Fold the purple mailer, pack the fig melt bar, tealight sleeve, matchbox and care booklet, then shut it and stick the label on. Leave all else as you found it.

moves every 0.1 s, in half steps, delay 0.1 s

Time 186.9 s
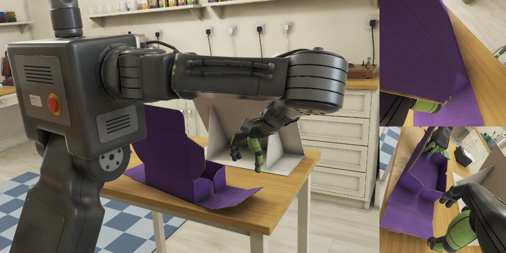C517 R532602482497599514445487582068t515505624i524589625m506589625r490540566l478539559e544529388 L458627541490599495416494554000t517460623i526446626m507449624r490457556l479458549e373556571

R518516473505510504500t500495500i500505500m500505500 Lt497476489
R515520473505510504500t500496500i500504500m500504500
R512522473505510504500t500495500i500505500m500505500
R509522474505510504500t500496500i500504500m500504500
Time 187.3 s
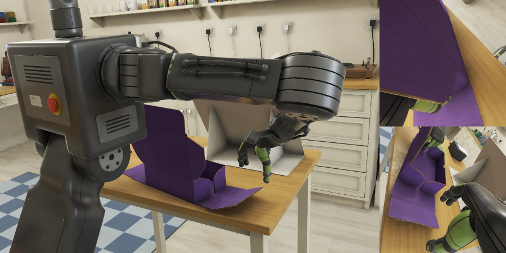C517 R536606476495598517452483586080t515499624i524594625m506594625r490540566l478539559e541529383 L458627541490599495416494554000t517460623i526446626m507449624r490457556l479458549e373556571

R509522474505508504500t500495500i500505500m500505500
R506522474503508505500t500496500m500504500
R505524473503510505500t500495500i500504500m500505500
R503526474505510504500i500503500
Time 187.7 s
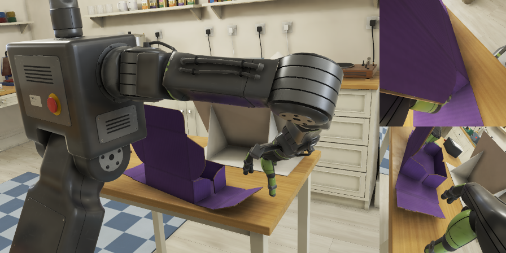C517 R538611470493598521458478588092t515493624i524600625m506600625r490540566l478539559e538529379 L458627541490599495416494554000t517460623i526446626m507449624r490457556l479458549e373556571

R505526475505508504500t500496499i500504499m500505500
R503526474503508505500t500497499
R504522477503508503500
R502514486502506501500
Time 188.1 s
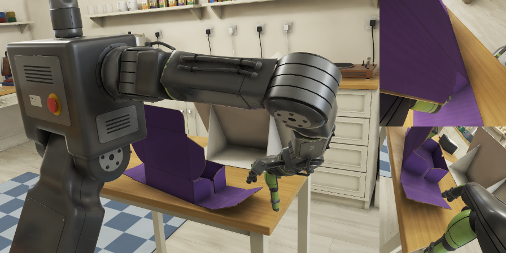C517 R539617464491596525465474590096t515489623i524605625m506606625r490540566l478539559e537529377 L458627541490599495416494554000t517460623i526446626m507449624r490457556l479458549e373556571

hold
hold
hold
hold
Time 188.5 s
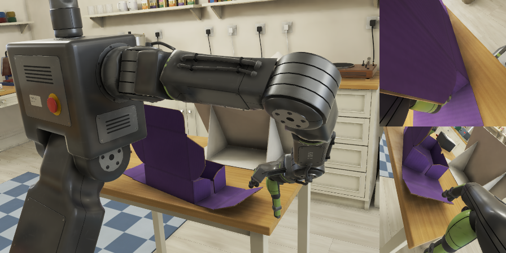C517 R539619462491596526468473591096t515488623i524605624m506606625r490540566l478539559e536529377 L458627541490599495416494554000t517460623i526446626m507449624r490457556l479458549e373556571

hold
R497498503
R496498505
R497498503
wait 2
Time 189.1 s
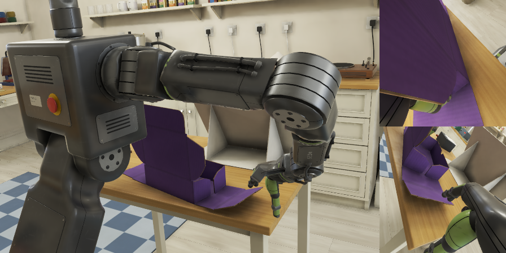C517 R539619463491596526468473591096t515488623i524605624m506606625r490540566l478539559e536529377 L458627541490599495416494554000t517460623i526446626m507449624r490457556l479458549e373556571

hold
Ri499500500
Rm499500500r500498509l500500502
Ri498500500m498500500r498507535l502497519
Ri498500500r497532552l498517543
Rr495559543l493553543
Rm499500500r498553520l490563522
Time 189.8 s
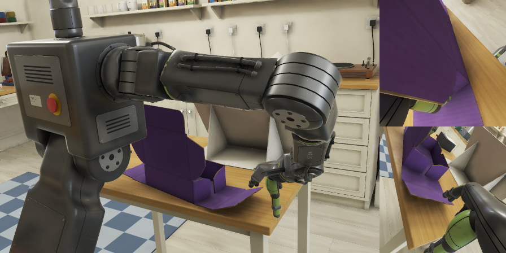C517 R539619463491596526468473591096t515488623i522606624m505606625r487557613l478545595e536529377 L458627541490599495416494554000t517460623i526446626m507449624r490457556l479458549e373556571

Rr501531502l495541501
Rr502515498l500516495
Rr501509499l501508496
hold
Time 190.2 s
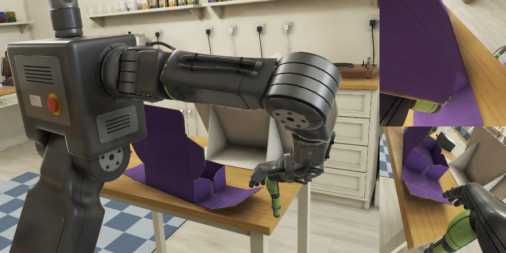C517 R539619463491596526468473591096t515488623i521606624m504606625r488604622l472599605e536529377 L458627541490599495416494554000t517460623i526446626m507449624r490457556l479458549e373556571

hold
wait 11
R496508505t500502501i500498501m500497500r500497500l500499500
R493518505
R495514503m500498500
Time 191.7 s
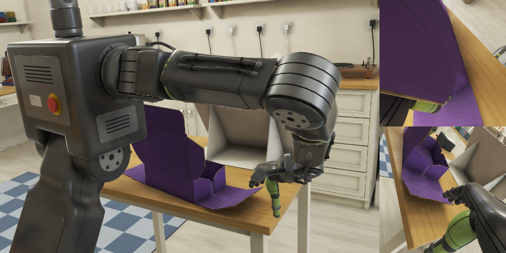C517 R539619463491596526468473591096t515488623i521605624m504605625r488606622l472603603e537529378 L458627541490599495416494554000t517460623i526446626m507449624r490457556l479458549e373556571

R499504502500502500500
hold
hold
hold
